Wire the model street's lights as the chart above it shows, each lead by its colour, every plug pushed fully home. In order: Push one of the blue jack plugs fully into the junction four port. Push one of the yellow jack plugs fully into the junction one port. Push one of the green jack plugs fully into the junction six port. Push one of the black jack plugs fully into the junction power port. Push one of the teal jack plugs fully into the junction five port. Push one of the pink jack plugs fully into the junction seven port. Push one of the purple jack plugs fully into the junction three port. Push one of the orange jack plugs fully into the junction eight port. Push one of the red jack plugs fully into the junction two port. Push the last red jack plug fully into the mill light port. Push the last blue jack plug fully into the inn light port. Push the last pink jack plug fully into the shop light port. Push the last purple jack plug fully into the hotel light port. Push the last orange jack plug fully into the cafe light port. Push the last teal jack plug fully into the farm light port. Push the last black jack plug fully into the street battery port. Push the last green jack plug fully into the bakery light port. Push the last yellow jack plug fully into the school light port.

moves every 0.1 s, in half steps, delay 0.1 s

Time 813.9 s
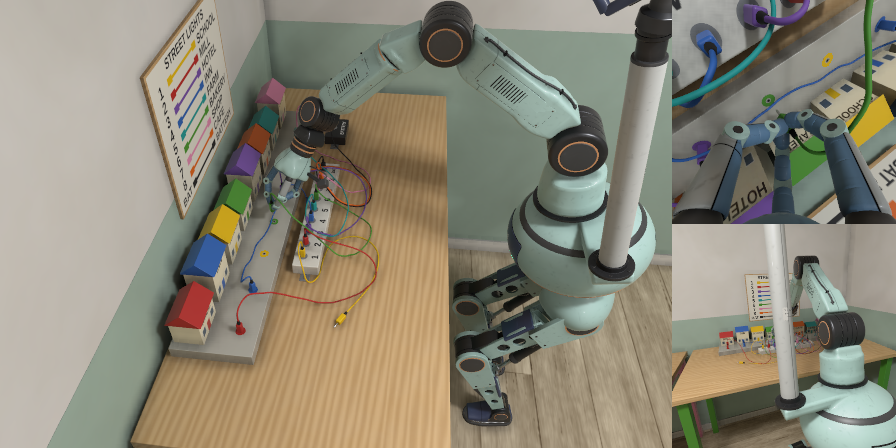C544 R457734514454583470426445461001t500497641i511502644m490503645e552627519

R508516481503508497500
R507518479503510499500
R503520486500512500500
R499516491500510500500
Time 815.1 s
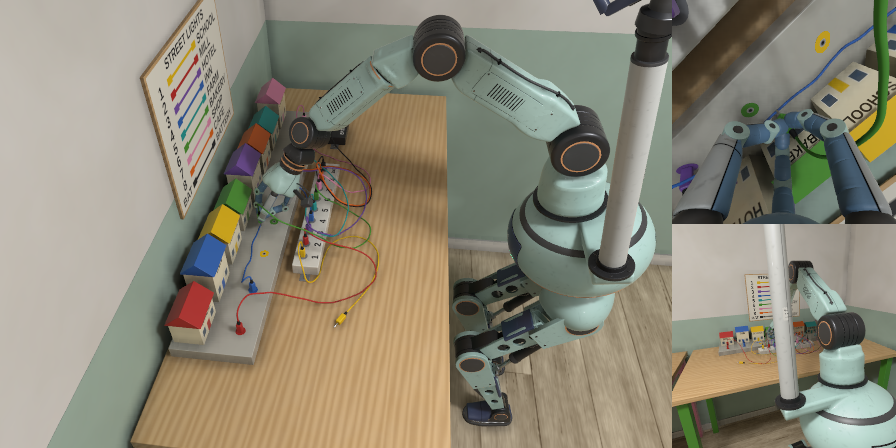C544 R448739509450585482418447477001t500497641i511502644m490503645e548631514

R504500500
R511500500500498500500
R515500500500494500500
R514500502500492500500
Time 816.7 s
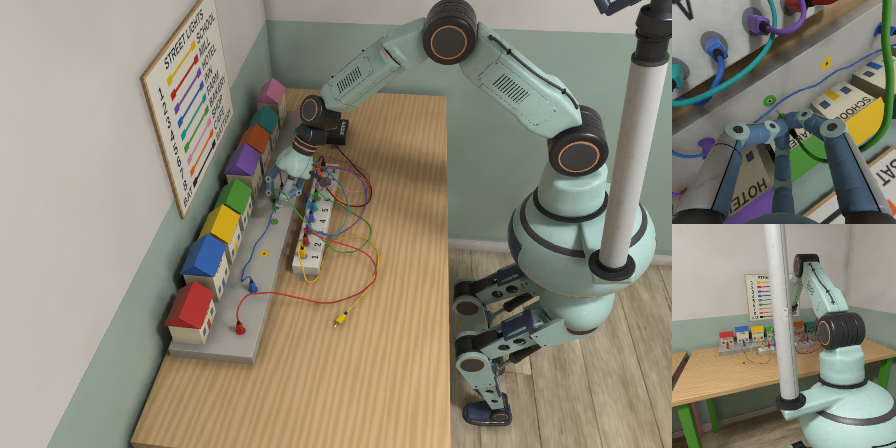C544 R458733514455585471425447460001t500497641i511502644m490503644e553625518

R494506500
R498502499
hold
hold
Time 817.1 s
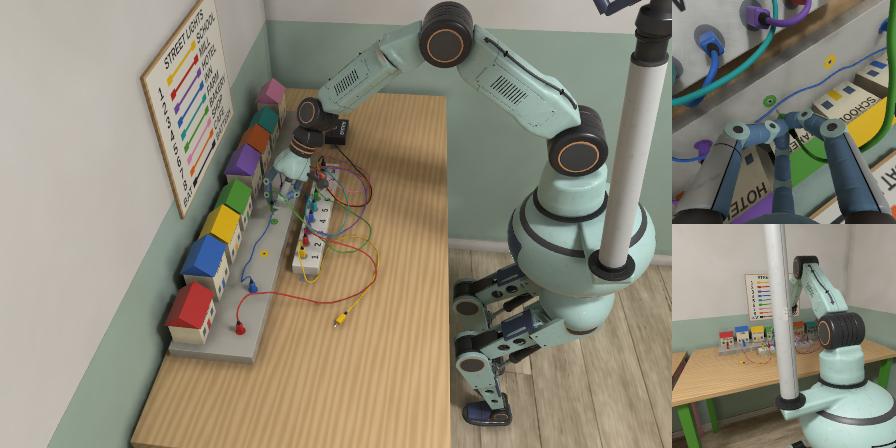C544 R457734514455585471425447460001t500497641i511502644m490503644e552627519

hold
R504506500498500504500
R508514501498500506500
R506518500
R504518502
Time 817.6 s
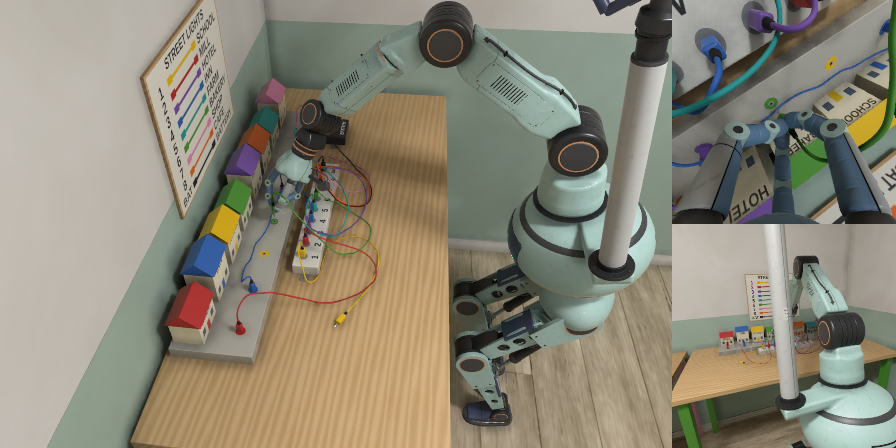C544 R458736514453583471426445460001t500497641i511502644m490503644e552627519

R497514501500502500500
R496510500
R496508500
R496506500
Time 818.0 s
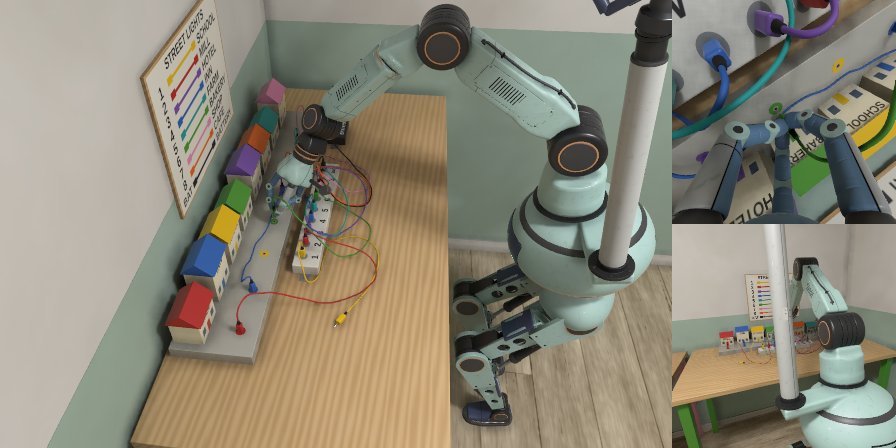C544 R458739514453583471426445461001t500497641i511502644m490503644e550628519

R498504499
R498504499
hold
hold
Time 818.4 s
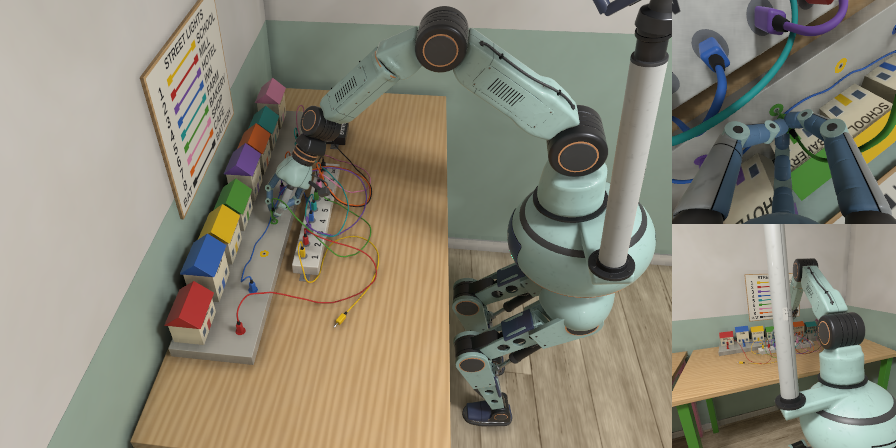C544 R457740514453583471426445461001t500497641i511502644m490503644e550629519

hold
R502504501
R500508500
R500510500
R500512500
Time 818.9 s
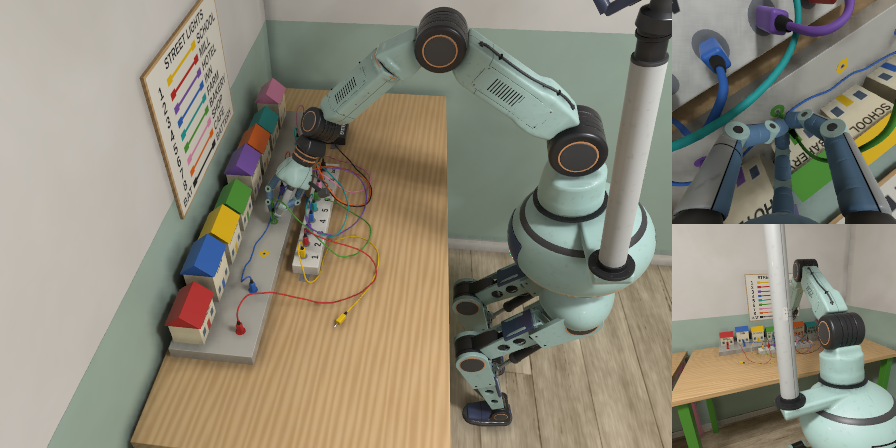C544 R457741514453583471426445461001t500497641i511503644m490503644e549630519

R500512500
R500512500
R500510500
hold
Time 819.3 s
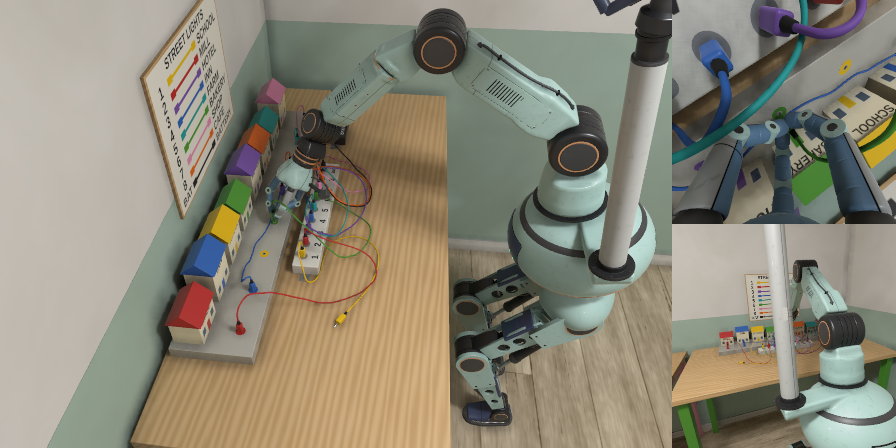C544 R457742514453583471426445461000t500498641i511503644m490503644e549630520

hold
R499506497502500494500t500518486i465484470m534483469
R497502497507500488500t500511492i473488480m527487479
R496502494514500477500t500496501i490498495m509497495
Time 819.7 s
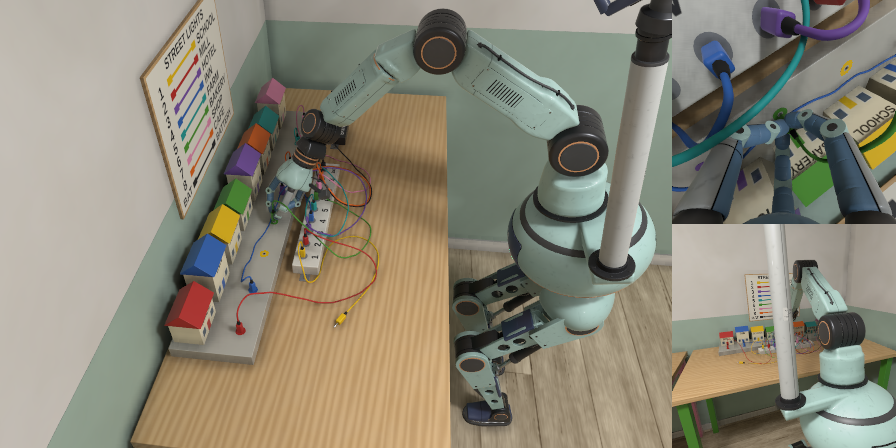C544 R457742514454584471426446461000t500498641i511503644m490503644e549631519

R496500494519500469500t500485505i504506501m495505501
R493502495522500462500t500483505i506507502m493507502
R491502496526502459500t500486504i506508502m494507502
R489498495524502462500t500495502i504505502m496505502
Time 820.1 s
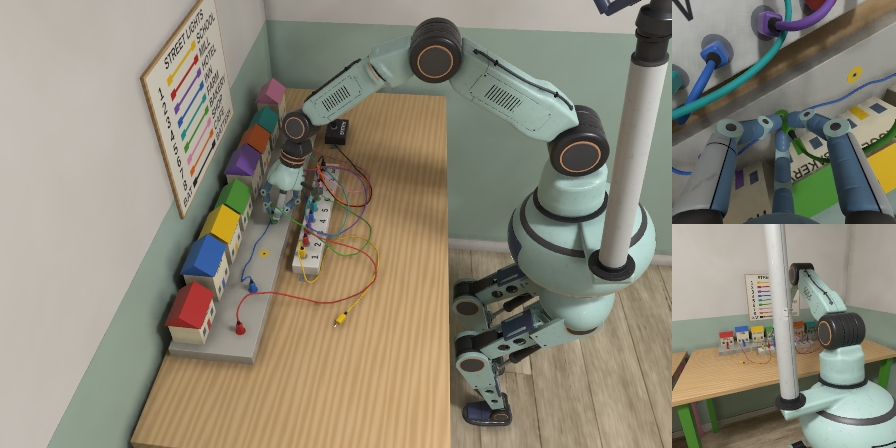C544 R457742513473595482417468455015t500485645i514506645m486507645e545635515

R489498495521502470500i501502501m499501501
R493500497514502482500t500501500m500499500
R496500498507500492500
R498498499503500497500i499499500
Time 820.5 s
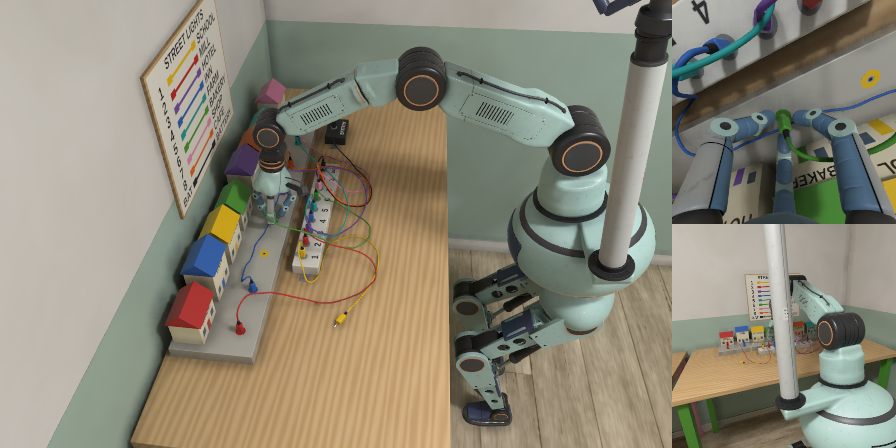C544 R455742513495600497412494453024t500480647i517510647m483511647e539647511

R500498500501500498500
hold
R500502500
hold
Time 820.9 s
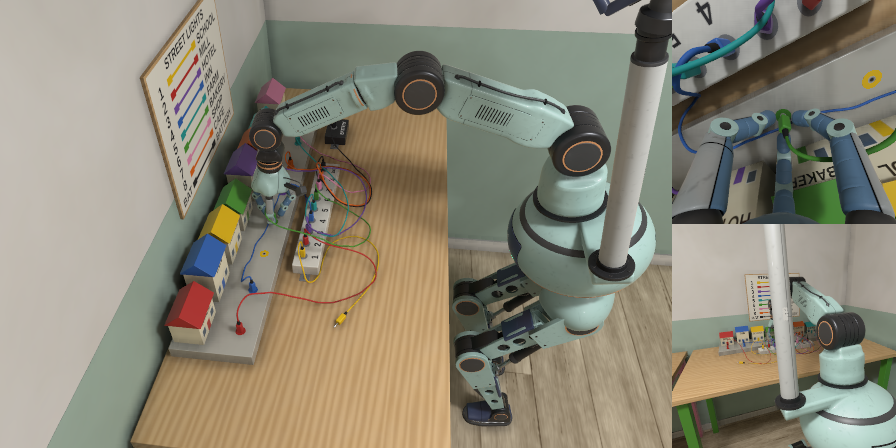C544 R455742513497600498412496453023t500481647i516510647m483510647e539648510

hold
hold
R500480500t500505500i495497500m505497500
R502464501
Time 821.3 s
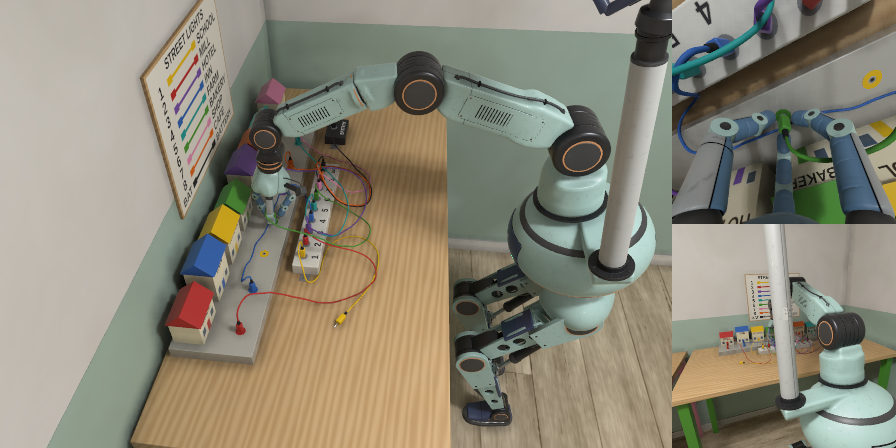C544 R455742513497600498412496453022t500481647i516509647m483510647e539648510

R502472501t500505500i495497500m505497500
Rt500505500i495497500m505497500
Rt500501499i498499499m502499499
Rt500509496i489494494m511494494
